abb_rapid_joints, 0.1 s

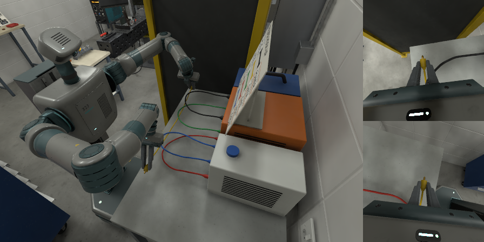R joints 108 16 -106 124 -76 98 8, 434 -127 92, 2 -46 -89, -99 -10 3, 18. L joints 108 76 -108 128 76 -109 139, 433 525 89, -2 46 -89, 100 -1 -3, 18. Torso joints 640. Base. Camera 780 -475 820, -29 65 -71, 93 35 -6
T_ROB_R: MoveAbsJ [108.0,16.1,-106.3,124.3,-76.2,98.1,7.8], vmax, fine, tool0;
T_ROB_R: g_MoveTo 18.1;
T_ROB_L: MoveAbsJ [108.0,76.1,-108.0,128.4,76.1,-109.0,138.6], vmax, fine, tool0;
T_ROB_L: g_MoveTo 18.1;
Set_torso [639.7];
Set_base [0.0,0.0,0.0];

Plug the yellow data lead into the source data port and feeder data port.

T_ROB_R: MoveAbsJ [113.4,14.4,-103.9,121.2,-70.3,98.3,-4.3], vmax, fine, tool0;
T_ROB_R: g_MoveTo 0.0;
T_ROB_L: MoveAbsJ [112.4,74.6,-105.6,126.5,80.1,-113.0,127.6], vmax, fine, tool0;
T_ROB_L: g_MoveTo 0.0;
